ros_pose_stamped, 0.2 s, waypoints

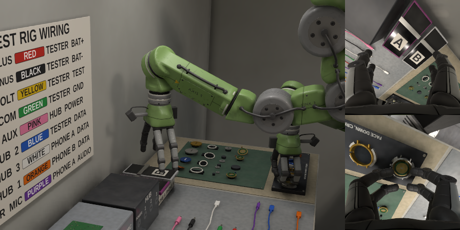R 210 50 827, -1 0 -100, -69 72 1, 30, tips 18 -24 131, 18 23 131, -18 16 129, -18 -16 129. L 434 357 932, 1 0 -100, 88 -48 1, 126, tips 18 74 147, 18 -74 147, -18 -74 147, -18 74 147. Base. Camera -363 1279 1412, 61 -74 -29, -77 -64 2
right_pose: {position: {x: 0.2097, y: 0.0499, z: 0.8268}, orientation: {x: 0.373, y: -0.928, z: -0.003, w: 0.002}}
right_gripper: {position: 0.0302}
right_thumb: {thumb_x: 0.0184, thumb_y: -0.0236, thumb_z: 0.1312}
right_index: {index_x: 0.0184, index_y: 0.0226, index_z: 0.1313}
right_middle: {middle_x: -0.0184, middle_y: 0.0158, middle_z: 0.1286}
right_ring: {ring_x: -0.0184, ring_y: -0.0160, ring_z: 0.1286}
left_pose: {position: {x: 0.4338, y: 0.3574, z: 0.9322}, orientation: {x: 0.860, y: 0.510, z: 0.002, w: 0.003}}
left_gripper: {position: 0.1261}
left_thumb: {thumb_x: 0.0184, thumb_y: 0.0740, thumb_z: 0.1466}
left_index: {index_x: 0.0184, index_y: -0.0741, index_z: 0.1465}
left_middle: {middle_x: -0.0184, middle_y: -0.0741, middle_z: 0.1465}
left_ring: {ring_x: -0.0184, ring_y: 0.0741, ring_z: 0.1465}
base: {forward: 0.0000, left: 0.0000, turn_left: 0.000}

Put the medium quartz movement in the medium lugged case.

right_pose: {position: {x: 0.2099, y: 0.0499, z: 0.8295}, orientation: {x: 0.373, y: -0.928, z: -0.002, w: 0.002}}
right_gripper: {position: 0.0339}
right_thumb: {thumb_x: 0.0184, thumb_y: -0.0248, thumb_z: 0.1308}
right_index: {index_x: 0.0184, index_y: 0.0245, index_z: 0.1308}
right_middle: {middle_x: -0.0184, middle_y: 0.0233, middle_z: 0.1298}
right_ring: {ring_x: -0.0184, ring_y: -0.0234, ring_z: 0.1298}
left_pose: {position: {x: 0.4337, y: 0.3574, z: 0.9323}, orientation: {x: 0.860, y: 0.510, z: 0.003, w: 0.004}}
